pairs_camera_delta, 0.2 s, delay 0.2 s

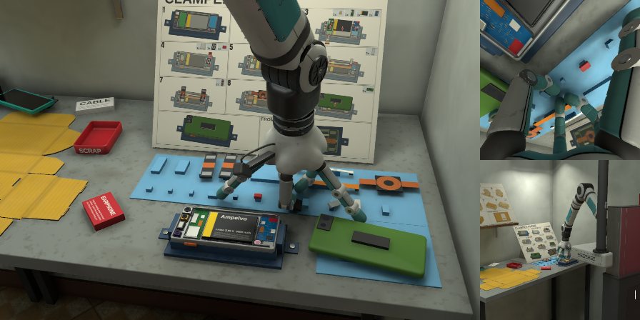R 89 60 747, 7 75 66, 29 -65 70, 13, tips 0 -14 132, 113 -37 129, 9 12 132, -9 12 132, -113 -37 129. Base. Camera 485, -4 -82 -57

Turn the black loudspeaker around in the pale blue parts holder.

position x=+4 y=-2 z=-1 rotation rx=+0.1 ry=+0.0 rz=-0.1 grip=+1 thumb thumb_x=+0 thumb_y=-1 thumb_z=+1 index index_x=+0 index_y=+1 index_z=+0 middle middle_x=+0 middle_y=+0 middle_z=+0 ring ring_x=+0 ring_y=+0 ring_z=+0 little little_x=+0 little_y=+0 little_z=+0 | base forward=+0 left=+0 turn_left=+0.0
